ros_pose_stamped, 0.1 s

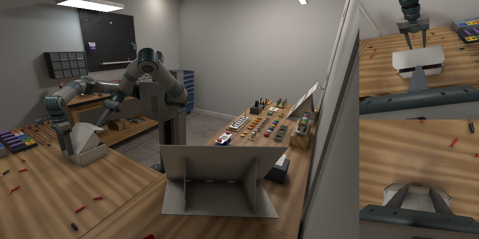R 761 -8 70, 1 0 -100, -2 -100 0, 71. L 567 -3 149, 76 -2 -65, -2 -100 0, 0. Base. Camera 1106 977 569, -75 -55 -36, -58 81 -1
right_pose: {position: {x: 0.7613, y: -0.0085, z: 0.0701}, orientation: {x: -1.000, y: 0.011, z: -0.003, w: 0.001}}
right_gripper: {position: 0.0708}
left_pose: {position: {x: 0.5666, y: -0.0030, z: 0.1493}, orientation: {x: 0.909, y: -0.011, z: 0.417, w: 0.004}}
left_gripper: {position: 0.0000}
base: {forward: 0.0000, left: 0.0000, turn_left: 0.000}

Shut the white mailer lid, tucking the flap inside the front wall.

right_pose: {position: {x: 0.7606, y: -0.0071, z: 0.0906}, orientation: {x: -1.000, y: 0.011, z: 0.000, w: 0.001}}
left_pose: {position: {x: 0.5812, y: -0.0030, z: 0.1159}, orientation: {x: 0.907, y: -0.011, z: 0.421, w: 0.003}}
base: {forward: 0.0001, left: 0.0000, turn_left: 0.000}
